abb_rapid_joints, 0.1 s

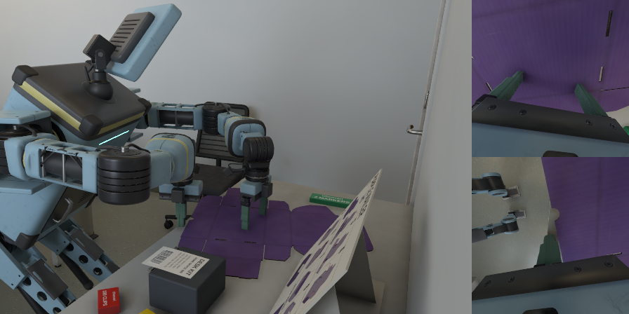R joints 126 24 -97 119 -91 83 0, 398 -54 12, 0 0 -100, 100 9 0, 0. L joints 125 8 -96 68 94 -85 43, 594 23 15, 0 0 -100, 29 96 0, 104. Torso joints 309. Base. Camera 733 -1002 510, -18 94 -29, 98 20 4
T_ROB_R: MoveAbsJ [126.0,24.2,-97.0,119.1,-90.6,83.4,-0.5], vmax, fine, tool0;
T_ROB_R: g_MoveTo 0.0;
T_ROB_L: MoveAbsJ [124.7,8.3,-96.2,67.9,93.5,-84.9,42.6], vmax, fine, tool0;
T_ROB_L: g_MoveTo 103.7;
Set_torso [309.5];
Set_base [0.0,0.0,0.0];

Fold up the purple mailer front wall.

T_ROB_R: MoveAbsJ [125.9,24.2,-96.8,117.7,-90.5,83.5,-1.8], vmax, fine, tool0;
T_ROB_R: g_MoveTo 0.4;
T_ROB_L: MoveAbsJ [124.1,8.2,-96.6,67.4,93.4,-84.6,42.4], vmax, fine, tool0;
T_ROB_L: g_MoveTo 104.0;
Set_base [0.1,0.0,0.0];
